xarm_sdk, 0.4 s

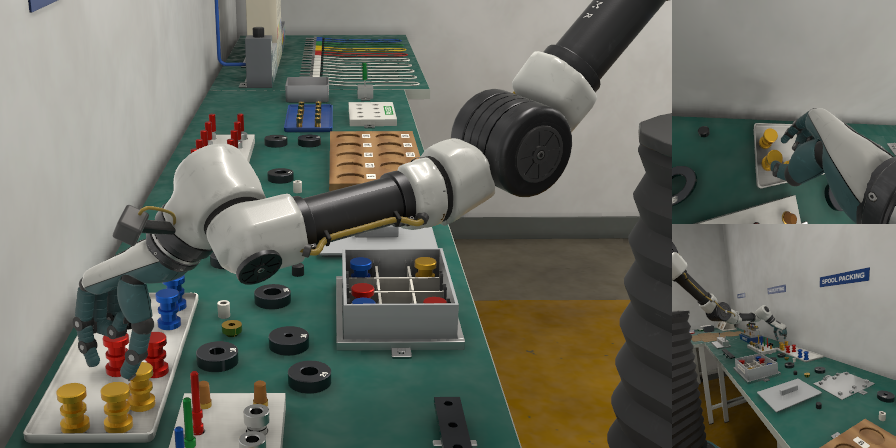R 646 -332 83, 19 8 -98, 49 -87 2, 19, tips 15 23 124, 15 71 125, 7 44 74, -10 40 66, -21 39 59. Base. Camera 877 531 551, -47 -81 -35, -86 50 0
arm.set_servo_cartesian([646.2, -331.8, 82.9, 178.6, -11.8, 29.8])
arm.set_gripper_position(168)
arm.move_thumb(14.8, 23.1, 124.1)
arm.move_index(14.8, 70.6, 125.3)
arm.move_middle(6.6, 43.5, 74.2)
arm.move_ring(-9.9, 39.9, 66.0)
arm.move_little(-21.3, 38.5, 59.4)
base.move(0.0, 0.0, 0.0)

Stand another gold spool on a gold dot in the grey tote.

arm.set_servo_cartesian([644.9, -331.8, 61.5, 178.4, -11.9, 29.6])
arm.set_gripper_position(205)
arm.move_thumb(14.8, 20.1, 124.1)
arm.move_index(14.8, 73.6, 125.3)
arm.move_middle(6.5, 43.4, 74.1)
arm.move_ring(-10.0, 40.4, 65.5)
arm.move_little(-20.8, 38.6, 58.6)
base.move(-0.1, -0.1, 0.0)
